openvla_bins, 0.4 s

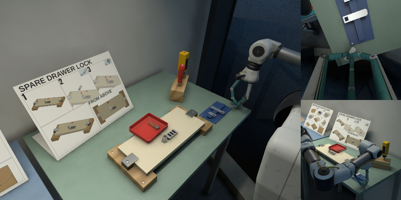R 450 19 1023, -10 82 56, 4 -56 82, 5, tips 0 -11 199, 3 2 197, -8 9 199. Base. Camera 625, 3 -81 -58

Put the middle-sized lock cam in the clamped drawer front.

126 93 101 129 146 129 0 128 128 128 128 128 128 128 128 128 128 128 128
